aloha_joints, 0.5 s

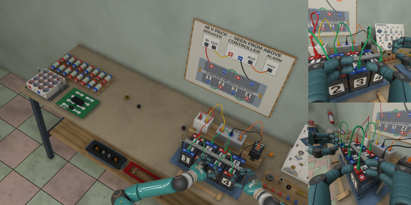R joints 74 74 -49 128 -143 33 -43, 554 -69 193, 69 67 -29, 71 -69 9, 24, tips 0 -21 129, 12 20 131, -12 20 131. L joints 60 51 -30 129 -157 56 -46, 567 54 194, 81 -54 -22, -55 -83 -1, 24, tips 0 21 130, 12 -20 131, -12 -20 130. Torso joints 426. Base. Camera -419 133 1603, 66 16 -73, 29 -95 5
[1.049, 0.882, -0.522, 2.258, -2.732, 0.985, -0.799, 0.19, 0.000, 0.021, 0.130, 0.012, -0.020, 0.131, -0.012, -0.020, 0.130, 1.300, 1.288, -0.851, 2.232, -2.497, 0.578, -0.743, 0.19, 0.000, -0.021, 0.129, 0.012, 0.020, 0.131, -0.012, 0.020, 0.131, 0.426, 0.000, 0.000, 0.000]

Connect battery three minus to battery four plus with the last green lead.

[1.070, 0.896, -0.508, 2.273, -2.701, 1.009, -0.796, 0.19, 0.000, 0.021, 0.130, 0.012, -0.021, 0.131, -0.012, -0.020, 0.130, 1.326, 1.312, -0.847, 2.242, -2.451, 0.582, -0.751, 0.19, 0.000, -0.022, 0.129, 0.012, 0.020, 0.131, -0.012, 0.020, 0.131, 0.426, 0.000, 0.000, 0.000]
